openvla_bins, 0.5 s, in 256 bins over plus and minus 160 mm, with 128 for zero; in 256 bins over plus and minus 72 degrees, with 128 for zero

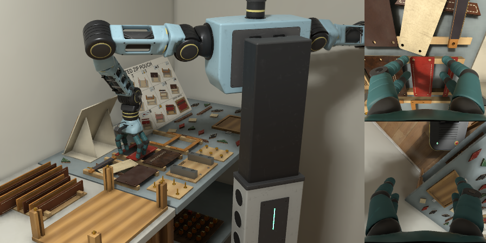R 424 -131 1882, 0 94 35, -95 11 -29, 112, tips 19 -66 131, 19 66 131, -19 66 131, -19 -66 131. L -188 112 1674, 0 93 36, -86 -18 48, 63, tips 19 40 132, 19 -39 131, -19 -39 131, -19 39 131. Base. Camera 739, 0 -94 -35

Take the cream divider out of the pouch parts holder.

128 128 128 128 128 128 255 128 128 128 128 128 128 128 128 128 128 128 128 102 145 81 128 152 137 144 128 128 128 128 128 128 128 128 128 128 128 128 128 128 128
